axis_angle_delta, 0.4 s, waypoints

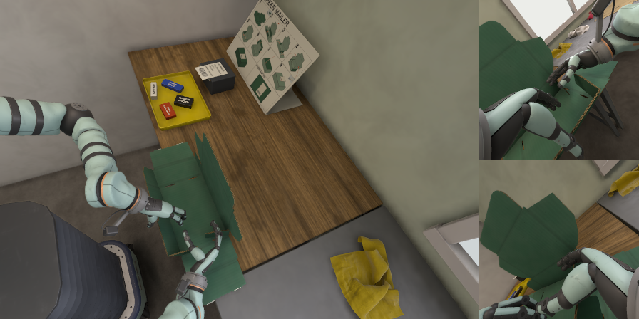R 512 -77 866, 2 100 1, 98 -2 -18, 67, tips 13 -1 105, 18 79 105, 4 79 105. L 433 -22 850, 1 -15 -99, -96 29 -5, 73, tips 13 5 104, 17 -80 106, 3 -82 105. Base. Camera 446 -250 1557, 32 42 -85, 90 -41 14

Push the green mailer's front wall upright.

right position: 0.1 -0.2 -0.7; rotation: 0.23 0.97 0.01 1.8; gripper: 7.0; thumb: 0.0 0.0 0.0; index: 0.0 0.0 0.0; middle: -0.9 0.5 -0.1
left position: 0.0 -0.5 -1.1; rotation: 0.01 0.03 1.00 2.0; gripper: 7.5; thumb: 0.0 0.0 0.1; index: 0.1 -0.4 -0.1; middle: 0.0 0.0 0.0
base: 0.0 0.0 0.0
